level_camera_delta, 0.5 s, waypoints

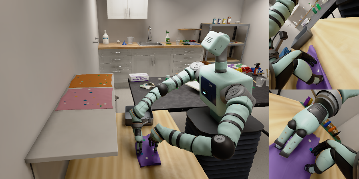R 28 710 833, 0 100 -2, 1 -2 -100, 38, tips 12 14 104, 18 64 106, 4 65 105. L 110 711 844, -1 100 2, 26 2 -97, 38, tips 12 -14 104, 18 -64 106, 3 -65 105. Base. Camera 1504, 0 38 92, 100 0 0

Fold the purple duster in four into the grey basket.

R500502500500500500482t500507500i500489500m500490500 L500502500500500500482t500493500i500513500m500510500
